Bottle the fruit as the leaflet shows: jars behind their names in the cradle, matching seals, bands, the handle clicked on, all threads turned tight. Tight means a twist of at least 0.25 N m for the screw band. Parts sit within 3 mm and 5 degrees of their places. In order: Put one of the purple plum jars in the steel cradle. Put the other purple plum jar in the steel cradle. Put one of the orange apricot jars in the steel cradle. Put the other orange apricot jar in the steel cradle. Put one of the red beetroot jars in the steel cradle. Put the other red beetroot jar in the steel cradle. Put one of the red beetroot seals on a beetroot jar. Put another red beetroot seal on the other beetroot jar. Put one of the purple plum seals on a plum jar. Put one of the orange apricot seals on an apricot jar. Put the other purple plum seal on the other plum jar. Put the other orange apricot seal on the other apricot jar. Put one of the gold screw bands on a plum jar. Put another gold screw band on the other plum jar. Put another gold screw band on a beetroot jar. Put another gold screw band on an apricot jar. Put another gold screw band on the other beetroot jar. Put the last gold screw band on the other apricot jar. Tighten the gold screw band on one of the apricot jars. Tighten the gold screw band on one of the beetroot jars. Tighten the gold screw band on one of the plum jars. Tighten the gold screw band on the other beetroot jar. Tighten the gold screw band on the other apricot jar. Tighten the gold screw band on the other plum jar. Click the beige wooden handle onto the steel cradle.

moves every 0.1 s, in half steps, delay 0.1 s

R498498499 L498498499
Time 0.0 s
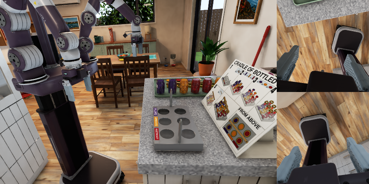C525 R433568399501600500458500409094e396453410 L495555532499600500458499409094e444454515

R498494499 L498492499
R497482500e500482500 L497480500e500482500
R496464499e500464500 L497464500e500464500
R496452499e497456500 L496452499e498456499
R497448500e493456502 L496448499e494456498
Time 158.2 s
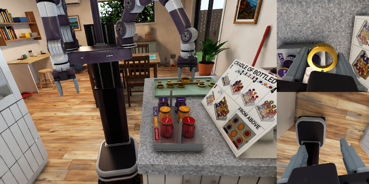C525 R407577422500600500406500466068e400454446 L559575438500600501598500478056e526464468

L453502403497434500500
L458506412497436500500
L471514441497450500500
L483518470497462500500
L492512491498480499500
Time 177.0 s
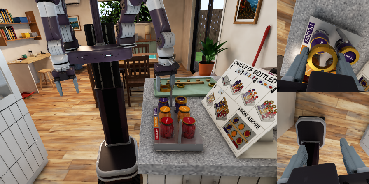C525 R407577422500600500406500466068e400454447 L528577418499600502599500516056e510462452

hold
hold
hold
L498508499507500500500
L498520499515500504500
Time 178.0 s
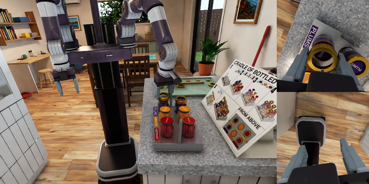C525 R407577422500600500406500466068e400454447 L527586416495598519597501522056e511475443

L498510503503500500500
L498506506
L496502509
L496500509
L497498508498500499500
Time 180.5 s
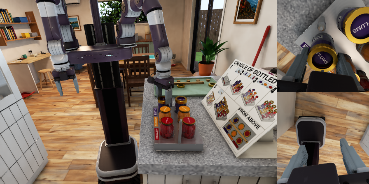C525 R407577422500600500406500466068e400454446 L527591417501600501546500411056e511473446

L496508505501606498500
L496508505501606498500
L496508505503606500500
L496508505503604500500
L495508506503604500500
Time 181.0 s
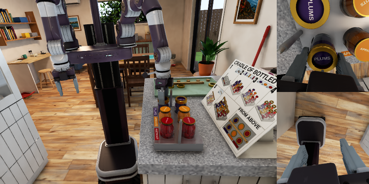C525 R407577422500600500406500466068e400454447 L528591416503600499450500414056e511473446

L495508506503606500500
L495508506503606500500
L497508508503606500500
L497508508501604498500
L498508506501604498500
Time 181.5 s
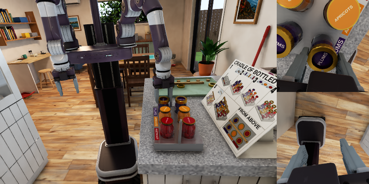C525 R407577422500600500406500466068e400454447 L527592416501600497401500485056e512473447

L498508506502606497500
L498508506502606497500
L499508504501606498500
L499508504501606498500
L499508504500604497500
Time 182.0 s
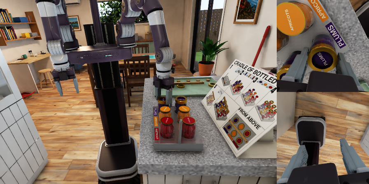C525 R407577422500600500406500466068e400454447 L527592416498600498442500581056e512473447

L499508504498606499500
L498508503500606500500
L498508503500606500500
L498508503500606500500
L498508503500598500500
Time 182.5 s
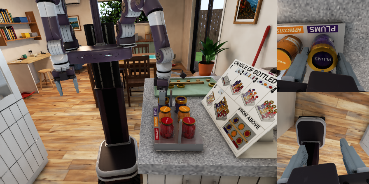C525 R407576422500600500406500466068e400454447 L527592417498600500537501593056e512474447

L498508503500560500500
hold
L498506503500504500500
hold
L498506503500502500512
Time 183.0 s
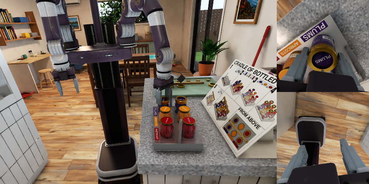C525 R407577422500600500406500466068e400454447 L527592417498600501575501566056e512474446

L498504503
L499496502500502500500
L499492502
R500498500500498500503 L499492502
R510498487500488500500 L498482503
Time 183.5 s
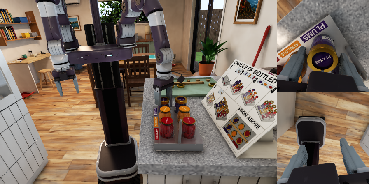C525 R407577422500600500406500466068e400454447 L527592417498600501576500565068e512474447

R522500467501476498500 L498470503500492500500
R537500443501464498500 L499460502500462500500
R546500427498452499500 L500452500498430499503
R550500423498448499500 L500450500498408499500
R553500422498448499500 L498454499500398500500
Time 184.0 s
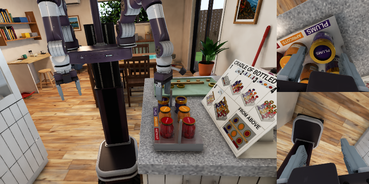C525 R415577410500600501419500442071e404458442 L527584417499600500554501584071e510467450

R554500421498446499500 L498466486500392500500
R550500423500448497500 L497482470501392498500
R541500435500458497500 L497492460503394500500
R529500454498470499500 L497498458502392501500
R514498478 L496498455500392500500
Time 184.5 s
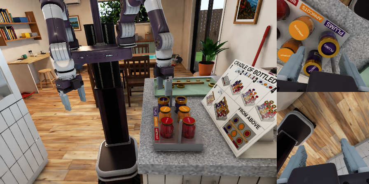C525 R429577389500600502454501411071e411469434 L527577411500600500458500591071e508464450

R502498497497496498500 L497498458498394499500
L497496458497392500500
L495498456497392500500
L497498453500392500500
L497498453500394500500
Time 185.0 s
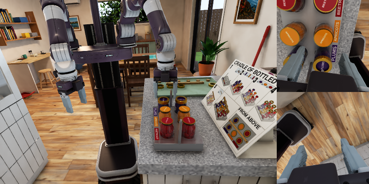C525 R431577387501600500461500408071e411471433 L527576398500600500400500510071e507471444

L497498453497394500500
L497498458497396500500
L496498465498412499500
L497498473498432499500
L497498488497462500500
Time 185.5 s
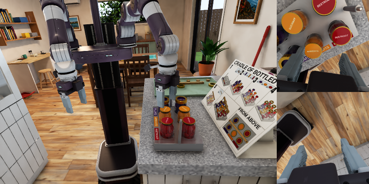C525 R431577386501600500460500408071e411471433 L526577385500600501435501424071e506479439

hold
hold
hold
hold
hold
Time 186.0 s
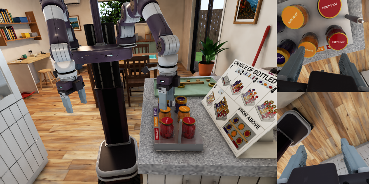C525 R431577386501600500460500408071e411471433 L526577384500600500449500414071e506480438

R498496503
hold
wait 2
B498500500
B493500500
L498496503 B486501500
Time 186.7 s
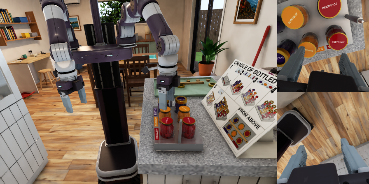C525 R431577387501600500460501408071e411471434 L526577384500600500449500414071e506480438

L498494506500500500500 B478501500
R498496509 B470501500
B463502501
B456502501
B451502500
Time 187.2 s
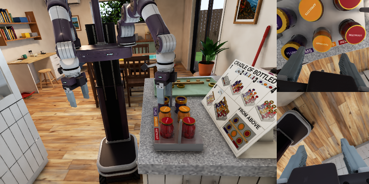C525 R430577400501600500460501408071e411470447 L525577397500600500449500414071e505480452

B446503500
B441503501
B437503501
B434503501
B432503500
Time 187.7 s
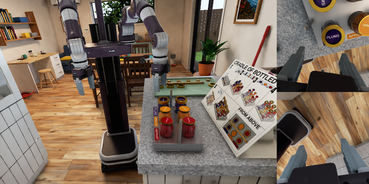C525 R428577431501600500461501408071e409471478 L524577428500600500449500414071e503480483

B430503500
B430503501
B431503501
B432503501
B434503501
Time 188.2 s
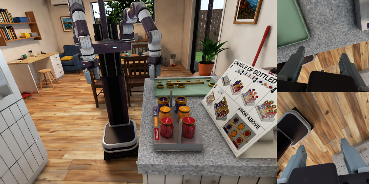C525 R426577470501600500461500408071e406471516 L521576467500600500449500414071e500481521

B436503500
B441503500
B444503501
B450502501
B456502500
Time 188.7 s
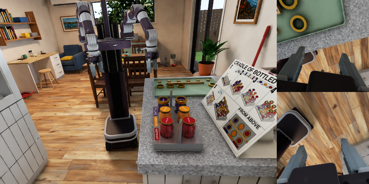C525 R423576504501600500461500408071e404471550 L519576502500600500449500414071e498481555

B462502500
B469502500
B476501500
B483501500
B491500500
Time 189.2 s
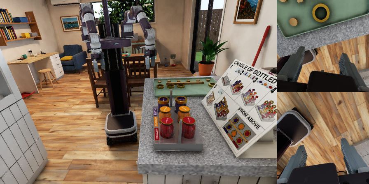C525 R422577524501600500461500408071e402471570 L518577521500600500449500414071e497481575

B498502500
B502508501
B504516500
B505524500
B506532500
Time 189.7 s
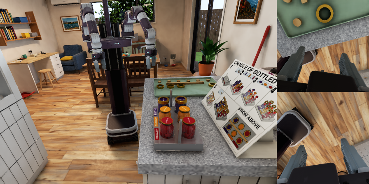C525 R424577525501600500461501408071e406471572 L520576522500600500449500414071e500481577

B507540501
B508546501
B509551500
B510556500
B511560501
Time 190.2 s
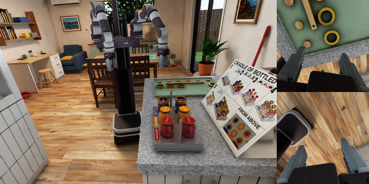C525 R449577524501600500461500408071e429471570 L544576522500600500450500414071e523481576

B511563501
B511565501
B511564501
B512565500
B511563500
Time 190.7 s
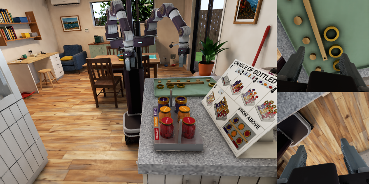C525 R485577522500600500462500408071e465471569 L580577520500600500450500413071e559481575

B510560501
B510555501
B510551500
R493498502500500500500 B508545500
B506538501
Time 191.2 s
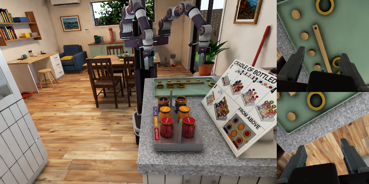C525 R518577521500600500462500408071e497471567 L613577519500600500450500413071e591480573

B506532501
B505524500
B503515500
B501507500
hold
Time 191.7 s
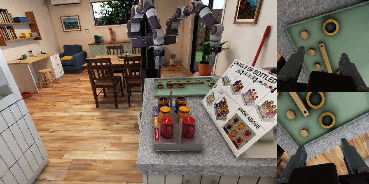C525 R534577520500600500462500408071e513471566 L630577518500600500450500413071e607480572

hold
hold
hold
hold
R502498501
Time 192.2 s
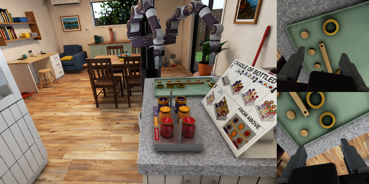C525 R533577520500600500462500408071e514471566 L629576518500600500450500413071e608481572

hold
hold
R497518498 L498516496
R500542493500496500500 L503542490
R502570487500494500500 L506570482
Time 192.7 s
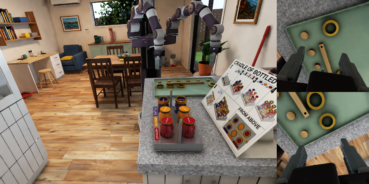C525 R534578519500600500462500408071e514472565 L630578518500600500450500413071e608482572

R505588484498494499500 L508588476498500499500
R504596481498494499500 L507594473497500498500
R502592484498494499500 L506590475494500498500
R500570490498494499500 L505570484492502497500
R500546497 L502548491492502497500
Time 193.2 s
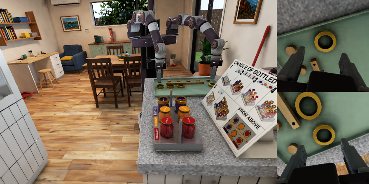C525 R535601514500600501467501405071e516494559 L632601511500600500450500413071e609509568

R499522502497498500500 L500520497494500498500
hold
R497498500498500499500
R497498500 L499496502498500499500
hold
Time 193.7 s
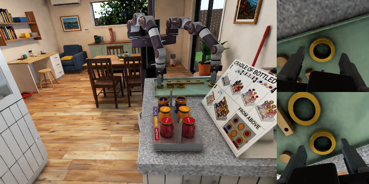C525 R536608514500600500469500405071e517500558 L632608509501600496450497414071e609516568

L496498502
hold
hold
L498496506
hold
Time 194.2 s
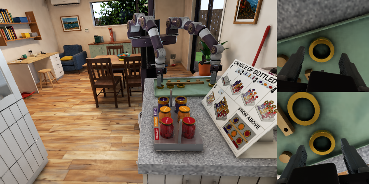C525 R536608513500600500469500405071e517500558 L632608509502600496450497414071e609516568

hold
hold
R498506503 L498502503
R499516504 L498508503
R500524503 L499516504498500499500
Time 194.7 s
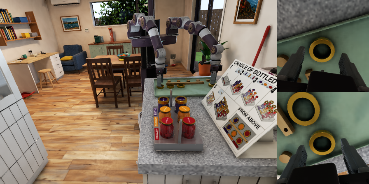C525 R535609514500600500469500405071e517501558 L632609509502600496450497414071e609516568

R499524502 L499522504497500498500
R498520503 L499524502497500498500
R499512502500500500476 L499520502496500499500
R499504502 L498512503
R498500503498502499500 L498506503498500499476
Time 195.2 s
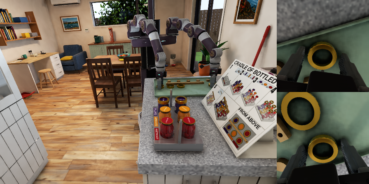C525 R536615514500600500469500405071e517506558 L633615509503600494450496414071e609522569

L498502503498502499500
hold
hold
R499498502500500500490
hold
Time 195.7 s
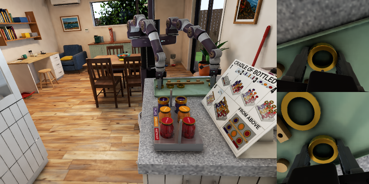C525 R536615514500600500468500405055e517506558 L633616509503600493449495414056e609523569

hold
R499498502
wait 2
R499488502 L498490503
R499476502 L496478505500496500500
R499452502 L495454506498478499500
R498430503502502501500 L490436513500454500500
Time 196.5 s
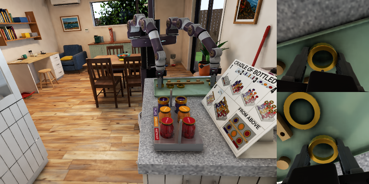C525 R536612514500600500469500405055e517504558 L633613509503600493452495412056e609520569

R498408503 L475426524500426500500
R498396503500502500500 L457428538500404500500
R496390502500504500500 L444430545502394501500
R494392508 L437434551500390503500
R484414525503504500500 L436436552500390503500
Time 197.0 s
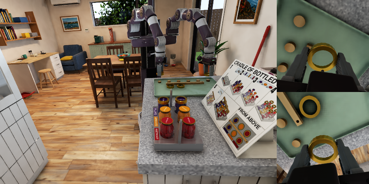C525 R536585514500600499466499406055e516483561 L623595517508600496531494405056e604493569

R471444549 L436438552502394501500
R456470572502504501500 L436438552503392502500
R446488589 L437438551502396501500
R441496596502504501500 L449450542502414501500
R440498600 L463464533502438501500
